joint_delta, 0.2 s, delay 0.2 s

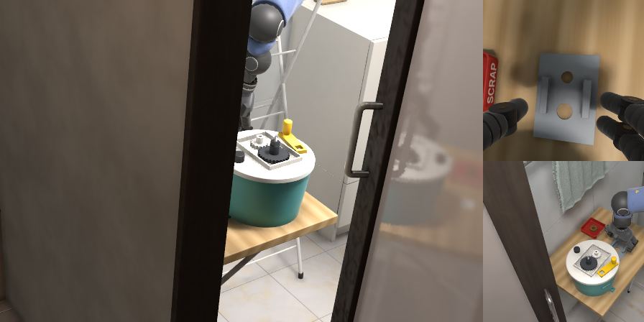R joints 107 53 -126 99 -67 -12 -56, 810 -504 73, 21 -23 -95, -97 -20 -17, 81, tips 0 -53 177, 15 51 178, -15 51 179. Torso joints 633. Base. Camera 1647 1128 1083, -42 -75 -50, -89 44 10

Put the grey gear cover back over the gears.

R432488546351496692381505t500498500i500503500m500503500 T503 B500500500
